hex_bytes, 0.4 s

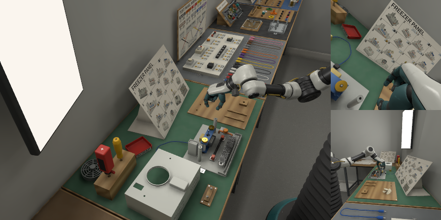R 193 803 971, -7 100 3, -92 -8 38, 18, tips 15 24 124, 15 71 125, 7 43 74, -10 40 66, -21 39 59. Base. Camera 927, -2 64 76, 100 3 0

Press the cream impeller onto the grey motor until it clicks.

3508868EA84580C70ECEF800800800800800800800800800800800800800800800800800800
